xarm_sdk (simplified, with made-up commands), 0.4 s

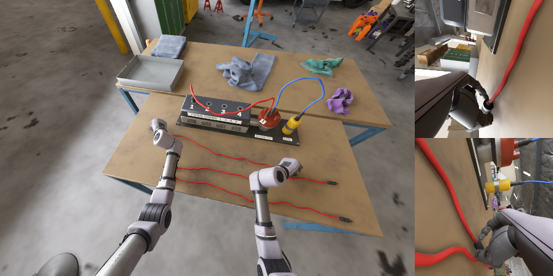R 435 -422 18, -20 -68 -71, 89 -43 16, 9, tips 15 29 124, 22 63 126, 5 43 74, -11 40 66, -27 38 59. L 693 302 17, 23 67 -71, -97 17 -16, 14, tips 15 -26 124, 22 -68 125, 5 -44 74, -11 -40 66, -27 -38 59. Base. Head 0 59. Camera 228 0 697, 51 0 -86, 0 -100 0
right.set_servo_cartesian([435.2, -422.4, 18.1, 167.4, 43.6, 55.7])
right.set_gripper_position(79)
right.move_thumb(15.0, 29.3, 124.2)
right.move_index(21.9, 63.0, 125.7)
right.move_middle(5.0, 43.3, 73.8)
right.move_ring(-11.3, 40.2, 66.1)
right.move_little(-27.1, 37.8, 59.3)
left.set_servo_cartesian([692.9, 302.3, 16.8, -167.1, 43.4, -90.7])
left.set_gripper_position(127)
left.move_thumb(14.6, -26.2, 124.2)
left.move_index(22.3, -67.5, 125.4)
left.move_middle(5.0, -43.6, 73.7)
left.move_ring(-11.3, -40.0, 66.0)
left.move_little(-27.1, -38.0, 59.4)
base.move(0.0, 0.0, 0.0)
head.move(-0.1, 59.1)

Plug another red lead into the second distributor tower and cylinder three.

right.set_servo_cartesian([435.4, -422.2, 19.8, 167.2, 43.6, 55.6])
right.set_gripper_position(0)
right.move_thumb(15.0, 34.6, 124.3)
right.move_index(21.2, 56.0, 125.8)
right.move_middle(5.0, 43.3, 73.2)
right.move_ring(-11.5, 40.4, 65.5)
right.move_little(-27.4, 37.9, 58.8)
left.set_servo_cartesian([693.6, 302.3, 18.4, -167.0, 43.4, -90.6])
left.set_gripper_position(49)
left.move_thumb(15.0, -32.5, 124.3)
left.move_index(21.6, -61.0, 125.4)
left.move_little(-27.3, -37.9, 58.8)
base.move(0.1, 0.1, 0.0)
